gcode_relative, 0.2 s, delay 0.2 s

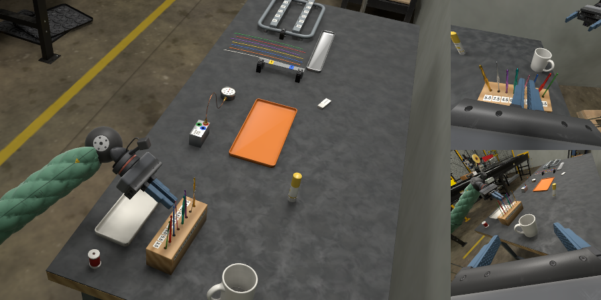R 625 -7 211, 8 92 -38, 99 -10 -6, 110. L 522 390 150, 63 -64 -44, -72 -70 -1, 7. Camera 318 -435 1068, 28 70 -66, 95 -30 8

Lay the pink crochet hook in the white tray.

T1 G91 G1 X-0.3 Y-0.4 Z0.2
T2 G91 G1 X2.7 Y-3.1 Z-1.9 A0.0 B0.0 C0.0 S8.7
